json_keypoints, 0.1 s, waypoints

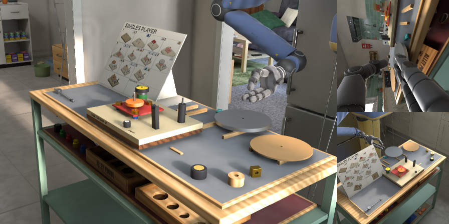R 398 -315 85, 97 17 -19, -19 -5 -98, 16, tips 0 -24 174, 15 14 190, -15 13 190. Base. Camera 1515 590 500, -59 -73 -33, -78 62 3
{"arm": {"points": [282.1, -335.2, 108.4, 401.4, -313.8, 102.8, 394.7, -315.5, 67.7], "thumb": [0.0, -24.4, 173.5], "index": [15.2, 14.4, 190.1], "middle": [-15.2, 13.2, 189.7]}, "base": [0.0, 0.0, 0.000]}

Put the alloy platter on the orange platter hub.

{"arm": {"points": [272.6, -319.3, 104.4, 391.8, -298.9, 95.0, 384.0, -300.7, 60.2], "thumb": [0.0, -24.6, 173.1], "index": [15.2, 14.7, 190.0], "middle": [-15.2, 14.1, 190.2]}, "base": [0.0, 0.8, 0.000]}
